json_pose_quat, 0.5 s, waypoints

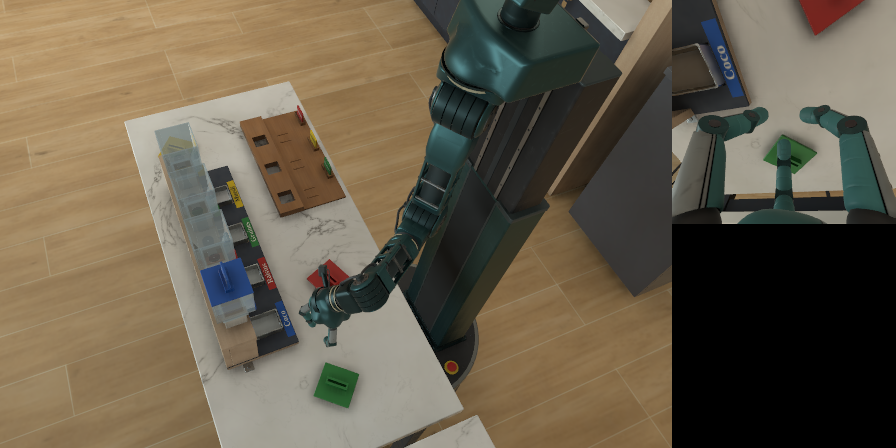R 381 106 78, 6 -1 -100, -75 66 -5, 44, tips 0 -30 153, 26 15 152, -26 15 152. Base. Camera 646 580 1347, -27 -48 -83, -91 40 6
{"arm": {"position": [0.381, 0.106, 0.078], "rotation": [0.027, -0.410, 0.912, -0.018], "gripper": 0.044, "thumb": [0.000, -0.030, 0.153], "index": [0.026, 0.015, 0.152], "middle": [-0.026, 0.015, 0.152]}, "base": [0.000, 0.000, 0.000]}

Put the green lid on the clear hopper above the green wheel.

{"arm": {"position": [0.404, 0.231, 0.075], "rotation": [0.001, -0.618, 0.786, 0.002], "middle": [-0.027, 0.016, 0.152]}}
